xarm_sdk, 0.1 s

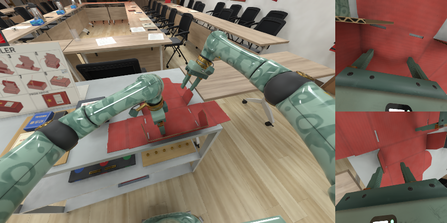R 671 -176 93, -5 42 -90, -15 89 43, 50. L 521 -16 16, 2 -10 -99, 99 16 0, 94. Base. Head -8 48. Camera 212 -11 437, 66 -9 -75, -13 -99 0
right.set_servo_cartesian([671.0, -175.7, 92.8, 154.7, 1.1, -171.1])
right.set_gripper_position(386)
left.set_servo_cartesian([520.5, -15.9, 15.6, 179.9, 6.1, 99.0])
left.set_gripper_position(724)
base.move(0.0, 0.0, 0.0)
head.move(-7.6, 48.3)

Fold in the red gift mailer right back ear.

right.set_servo_cartesian([666.3, -146.9, 84.3, 152.5, 0.4, -171.2])
right.set_gripper_position(348)
left.set_servo_cartesian([520.1, -16.1, 4.2, 180.1, 6.2, 99.1])
left.set_gripper_position(726)
base.move(0.0, 0.1, 0.0)
